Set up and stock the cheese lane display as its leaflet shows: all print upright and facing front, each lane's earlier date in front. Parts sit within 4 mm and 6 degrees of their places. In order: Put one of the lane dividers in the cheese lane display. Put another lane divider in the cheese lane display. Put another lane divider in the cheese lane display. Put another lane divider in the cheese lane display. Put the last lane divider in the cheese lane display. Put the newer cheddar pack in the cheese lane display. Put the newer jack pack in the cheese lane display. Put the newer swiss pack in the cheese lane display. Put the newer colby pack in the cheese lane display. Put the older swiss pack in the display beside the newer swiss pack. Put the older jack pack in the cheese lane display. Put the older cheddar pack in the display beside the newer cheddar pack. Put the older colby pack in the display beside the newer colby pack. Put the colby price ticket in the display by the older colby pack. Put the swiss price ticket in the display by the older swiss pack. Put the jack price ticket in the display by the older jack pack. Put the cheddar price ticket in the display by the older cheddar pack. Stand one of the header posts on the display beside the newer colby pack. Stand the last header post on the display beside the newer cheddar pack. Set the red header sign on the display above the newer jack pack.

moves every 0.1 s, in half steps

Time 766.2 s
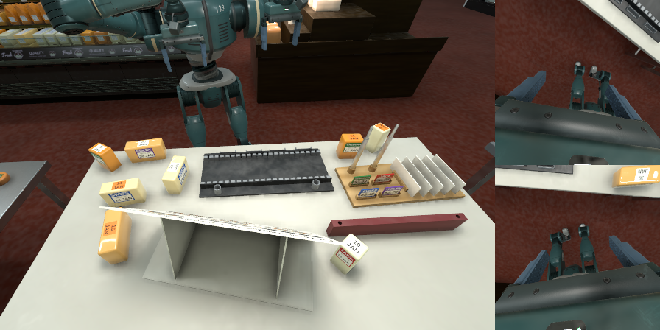C547 R446582443500600500406500466110e372538431 L526573463500600500406500467110e567517527

hold
hold
L504498501500498500500
L510496503498496499500
L517494505498494499500
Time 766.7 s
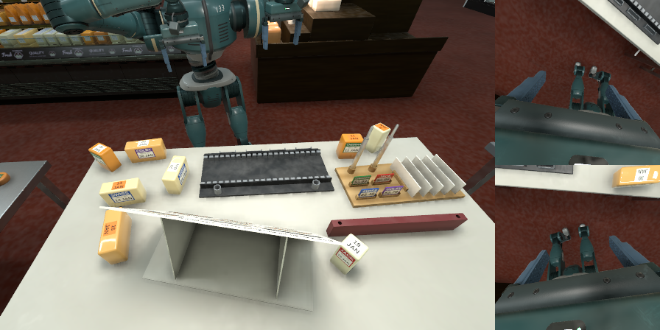C547 R446582443500600500406500466110e372538431 L528573464500600499406500465110e567518528

L525492508498492499500e503500524
L531490509496488499500e503498532
L536488513496486499500e505502537
L541488517496484501500e507506540
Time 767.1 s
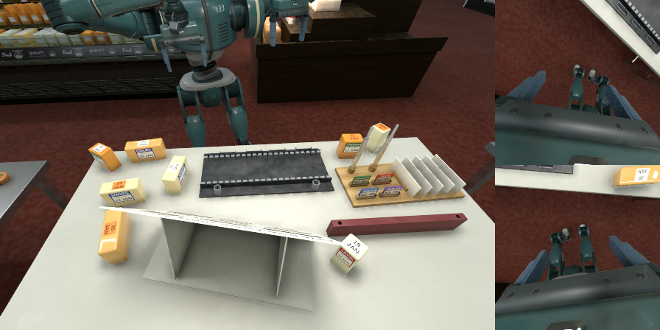C547 R446582443500600500406500466110e372538431 L534571466500600497410499457110e568518534

L547488518495482503500e509510547
L547488523493480502500e508514550
L549488525493480502500e509518553
L549490530494478505500e509522553
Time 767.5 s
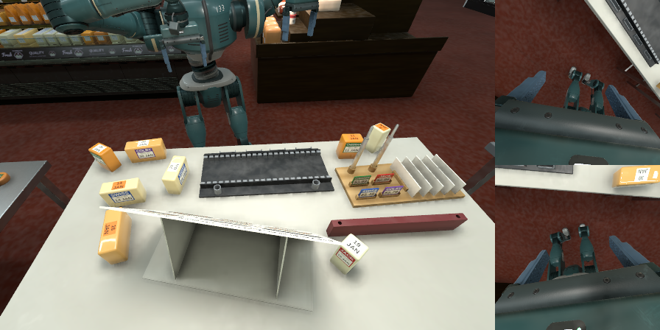C547 R446582443500600500406500466110e372539431 L544568471499600492417494445110e570521545

L549492532494478506500e511528554
L546496533493478508500e511536554
L543502532493480510500e511542552
L539508531494482513500e513548548
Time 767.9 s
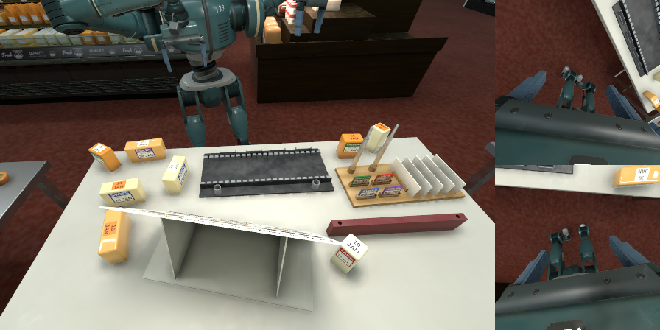C547 R446582443500600500406500466110e372539431 L554567478493599486427486433110e572529556

L533512529493484515500e512554541
L528516525495486517500e512558535
L521520521495488517500e513562527
L512522514495492517500e514562517
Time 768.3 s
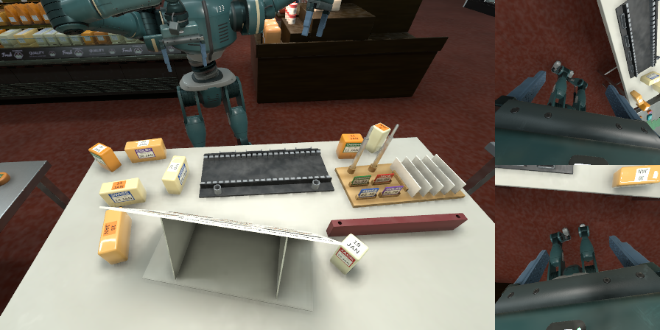C547 R446582443500600500406501466110e372539431 L559571483483596480437474427110e575541564

L501524509497496518500e517568507
L494526500497500518500
L488528492497504518500e515562484
L479526487497506516500e518558476
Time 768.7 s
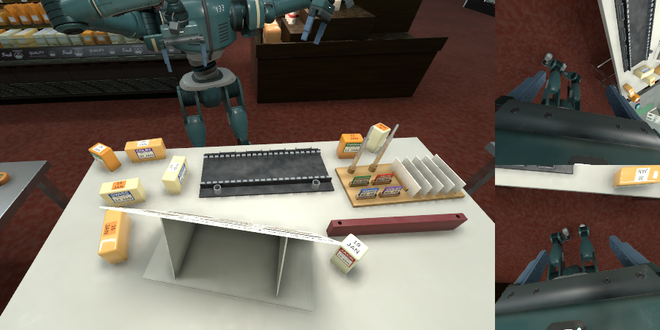C547 R446583443500600500406500466110e372539431 L558576482470593478440463429110e578555563

L472522481498510512500e516558463
L466516475499514510500e517552453
Re499496502 L462514474501516509500e513542445
L459510471501518504500e512530441
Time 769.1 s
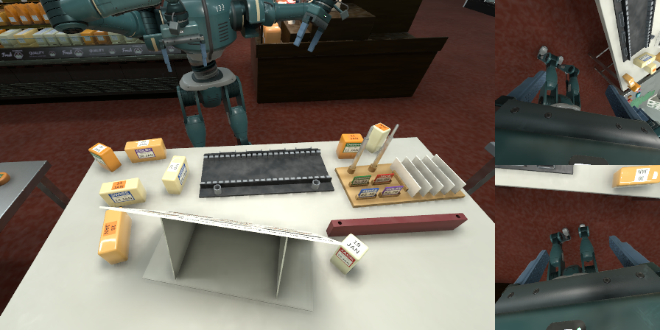C547 R446582443500600500406500466110e372538431 L552580478462590480437459434110e581566555

L455504469502520501500e511522436
L453500469502522499500e508510431
L454498471502522494500e505500435
L456494474501520490500e503492436
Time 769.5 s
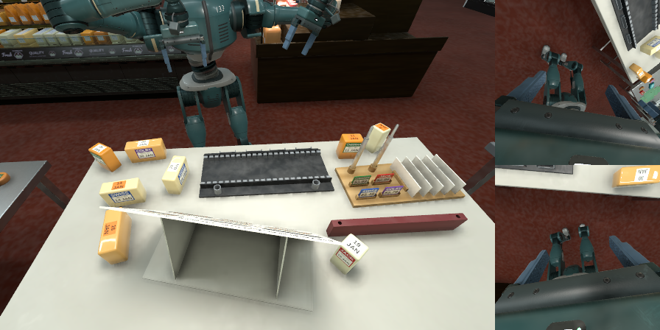C547 R446582443500600500406500466110e372538431 L541580471461591488426461445110e583569540

L459492477502520488500e499484435
L462490480502518486500e497476436
Re498500499 L464490481503518484500e495470442
L467490484503516482500e491464447
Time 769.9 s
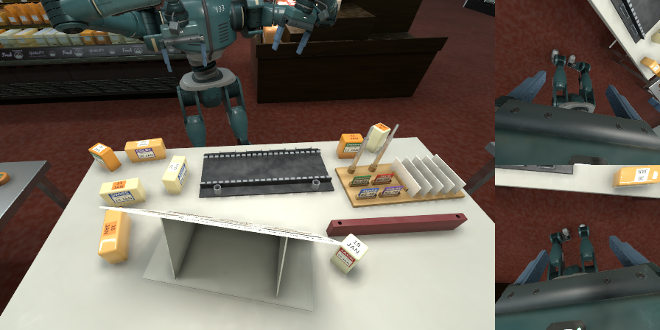C547 R446582443500600500406500466110e372538431 L534578467470595495415471455110e582564527

L472490487502514480500e489460453
L476488489502512480500e489462459
L480488492501510482500e488462465
L483490493501510482500e487462469
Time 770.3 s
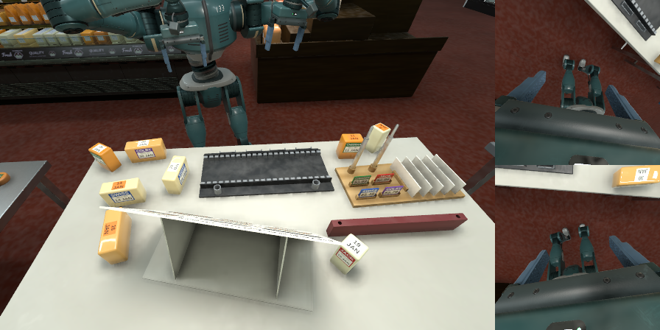C547 R446583443500600500406500466110e372538431 L529576465484599499409485462110e580556518

L487490494501508484500e487468473
L491490495501506484500e488470478
L495492496500504485500e488470484
L495494496500504487500e491474489
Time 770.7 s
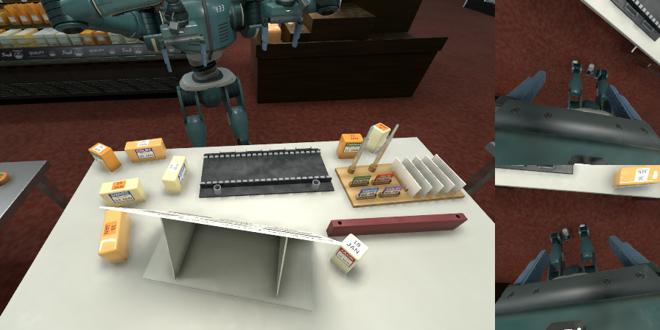C547 R446582443500600500406500466110e372538431 L527574464496600500406496466110e578549513

L497494497500502492500
L498496499500502494500
L498498499
L498500499501500498500
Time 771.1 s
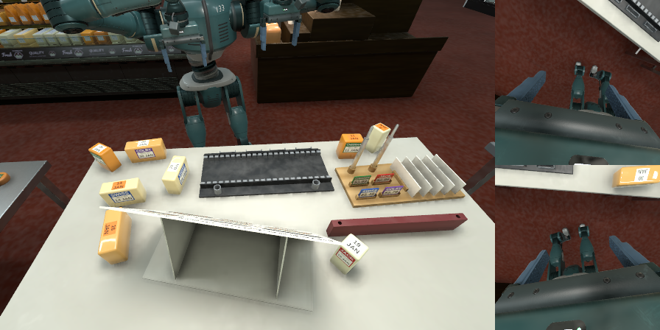C547 R446582443500600500406500466110e372538431 L526573463500600500406499467110e577547512

hold
L500500500
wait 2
R492492498500502500500
R482480497500504500500
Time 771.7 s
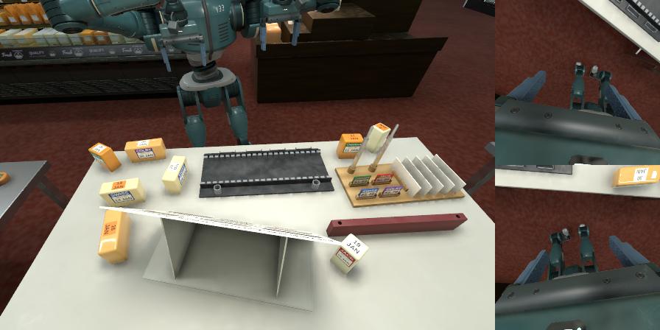C547 R445581443500600500406500467110e372538431 L526573463500600500406500467110e576547511

R453482490500510500500
R420494482500518500500
R395506474500524500500
R389514474500526500500
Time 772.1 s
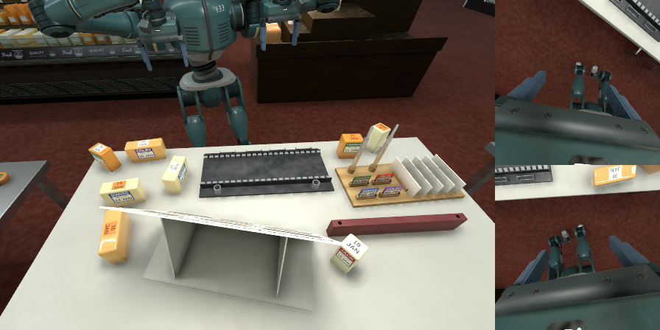C547 R428580438501600500402501480110e357542437 L526573463500600500406500467110e576547511

R389520474502526501500
R391520475502526501500
R389520474500526500500
R389520474499526502500
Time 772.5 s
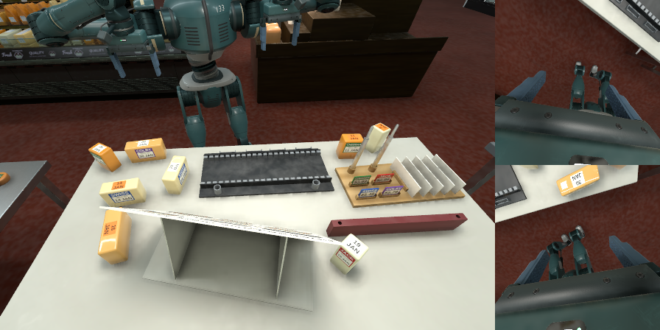C547 R405585433501600500400501499110e338553451 L526573463500600500406500467110e576547511

R389520474499526502500
R391520473499526502500
R393524474500526500500
R397530475499524502500
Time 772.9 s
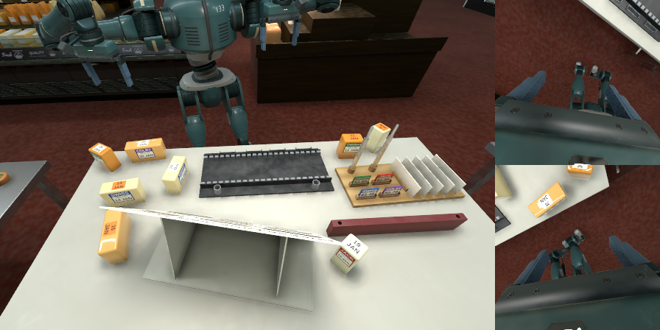C547 R382589427501600500402501518110e327561467 L526573463500600500406500467110e576547511

R420534480499518502500
R455534488499510502500
R483524495500504500500
hold
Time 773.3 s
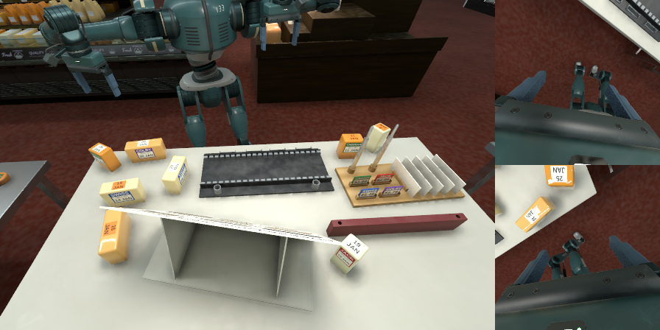C547 R373595425500600500403500525110e324565476 L526573463500600500406500467110e576547511

hold
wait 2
R500500500
B501501498
B504505494
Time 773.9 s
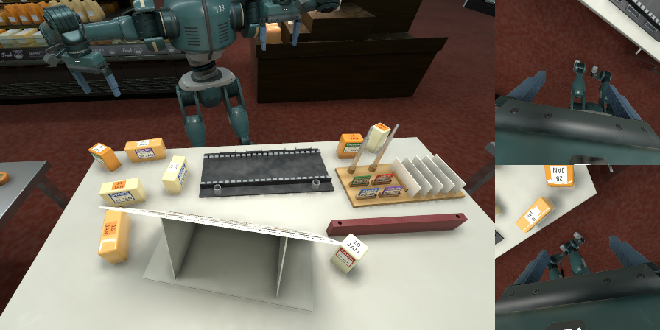C547 R373595425500600500403500525110e324565476 L526573463500600500406500467110e576547511

B509510489
B514514484
B518518479
B521522474
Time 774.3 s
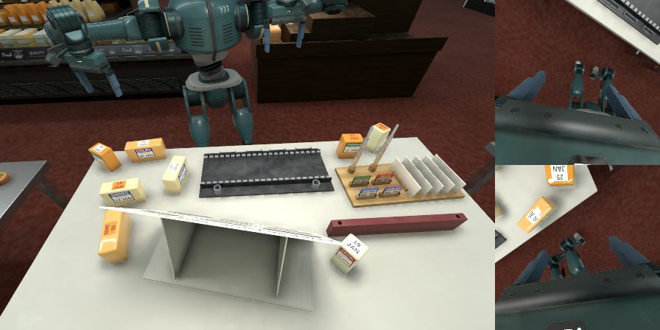C547 R375595425500600500404500529110e328565478 L530573457500600500404500471110e582547502

B525526470
B528529466
B531532462
B533534459
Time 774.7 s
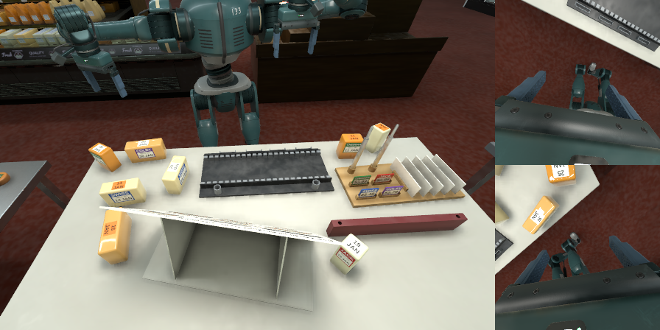C547 R380595425500600500407500537110e338565483 L536573444500600500402500479110e594547482

B535535457
B536537456
B537538455
B537538455
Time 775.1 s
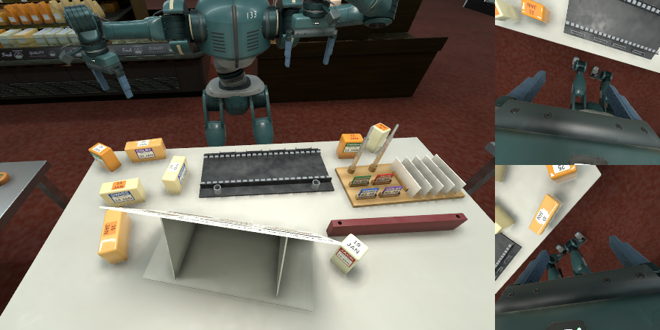C547 R387595425500600500413500550110e353565488 L545573422500600500400500493110e606547454

B537537456
B536536457
B535535458
B533533460
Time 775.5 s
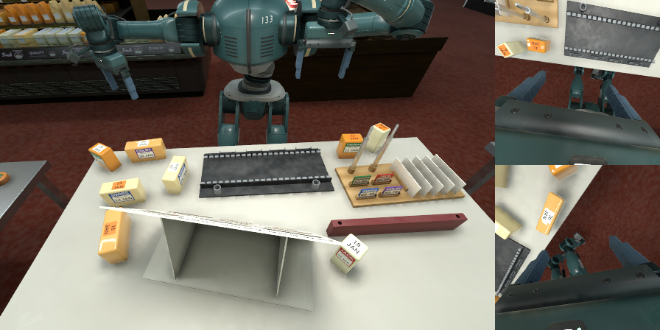C547 R393595424500600500420500560110e367565491 L549573400500600500400500506110e614547425

B530531463
B527528467
B524525470
B521521475
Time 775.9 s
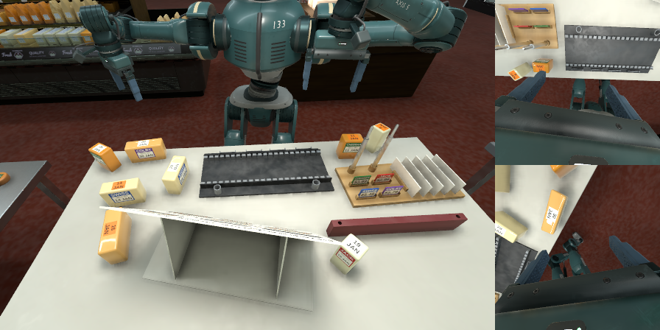C547 R398595423500600500427500568110e379565492 L551573383500600500401500516110e618547402

B517517480
B512513485
B507508490
B503504495
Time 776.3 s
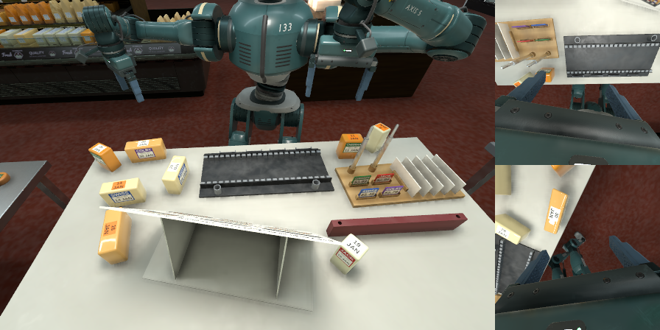C547 R400595422500600500430500571110e384565492 L551573375500600500402500520110e619547390

hold
hold
hold
hold
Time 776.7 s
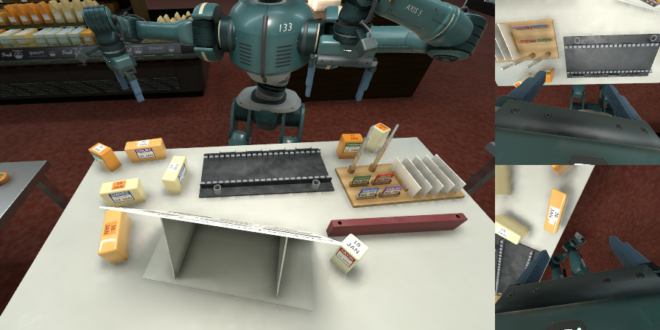C547 R400595422500600500430500572110e385565492 L551573375500600500402500521110e619547390

L502486501500500500460e500482506
L507470498500500500460e502468513
L529456494500496500460e517466526
L555458492500492500460e533470542
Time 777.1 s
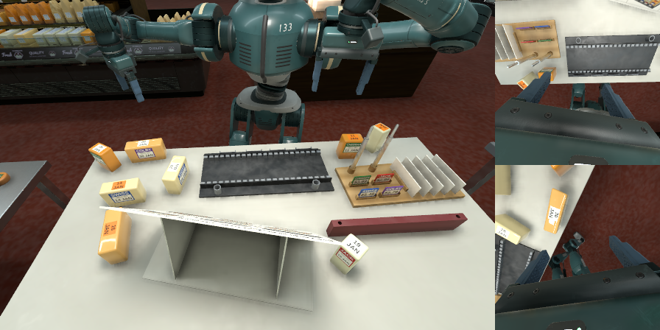C547 R400595422500600500430500572110e385565492 L553568375500600500402500520089e620542393

L574494489500490500460e553496552
L585536488500490500460e561530552
L586562486500492500460e562552550
L581570487500492500460e556554550
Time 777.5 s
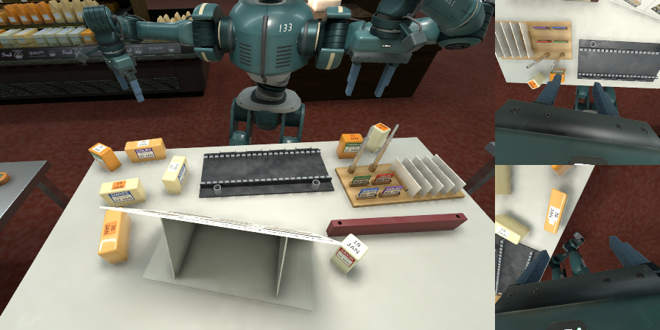C547 R400595422500600500430500572110e385565492 L570572372499600500401499513053e632546404

L576574490500490500465e549552553
L576576490500490500500e542548555
L577576488501492498500e537544555
L575576487501492498500e533538556
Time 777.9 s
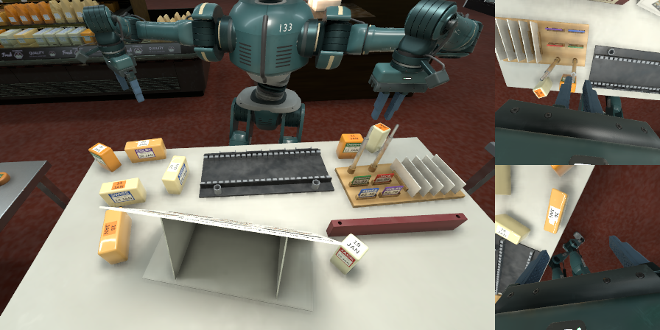C547 R400595422500600500430500572110e385565492 L586588370499600501400499507018e641556415

L574576489500492500500
L576574490500490500500
L576574490498490499500
L575576487498492499500
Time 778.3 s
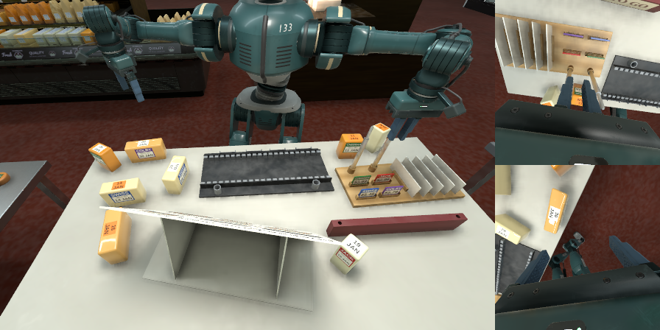C547 R400595422500600500430500572110e385565492 L602604368499600500400499500018e646563427

L575576487500492500500
L574576489500492500500
L569576492501492498500
L559574491499492498500
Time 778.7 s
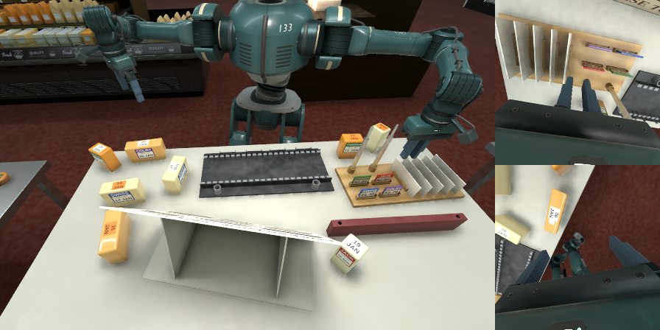C547 R400595422500600500430500572110e385565491 L618620366499600501400500494018e648566434

L538560493
L520542498
L506520500
L502508501500498500500
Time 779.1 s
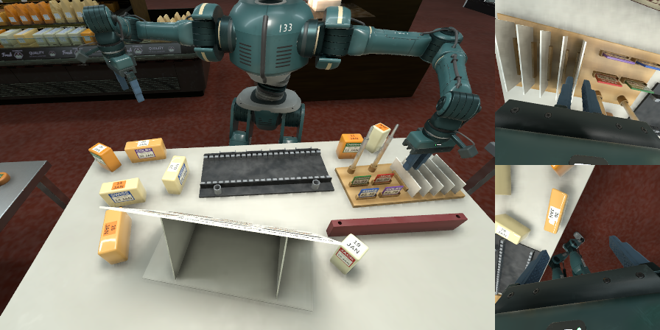C547 R400595422500600500430500572110e385565491 L623630365500600500400500492018e648566434

hold
hold
L499510498499500502500
L501524496498500501500
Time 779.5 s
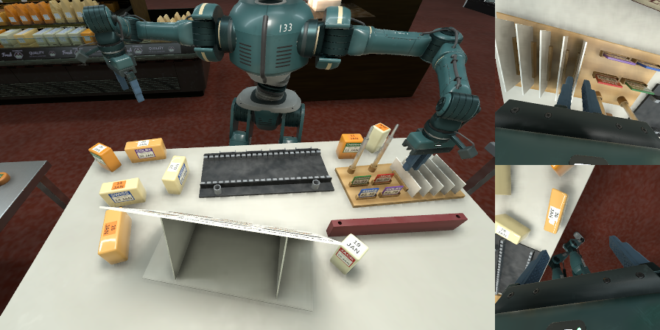C547 R400595422500600500430500572110e385565491 L623631364500600500400500491018e648566434

L501536498
L500540500
L500536500
L500528500
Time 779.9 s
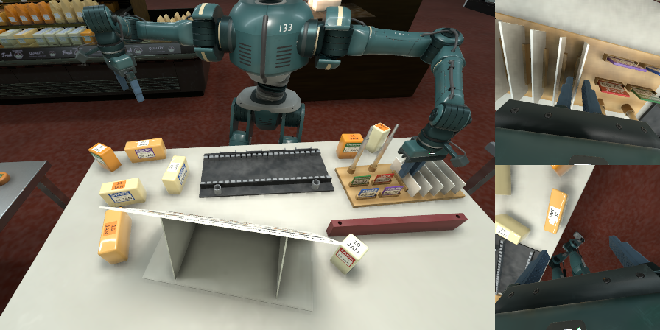C547 R400595422500600500430500572110e385565491 L623639364500600499400499491018e648566433

L500514500
hold
L500500500
hold
L500500500500500500482
hold
